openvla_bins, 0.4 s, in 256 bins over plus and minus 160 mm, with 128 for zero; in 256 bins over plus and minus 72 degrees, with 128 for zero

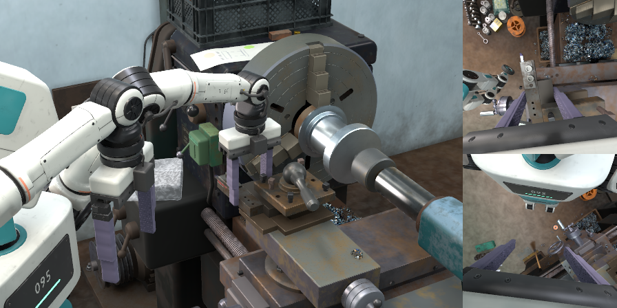R -162 151 1233, 1 87 49, 32 -46 83, 128. L 40 88 1707, 0 87 50, 87 -25 43, 68. Camera 1113, -1 -87 -49

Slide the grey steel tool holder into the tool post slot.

128 128 128 128 128 128 255 128 131 129 128 128 128 159
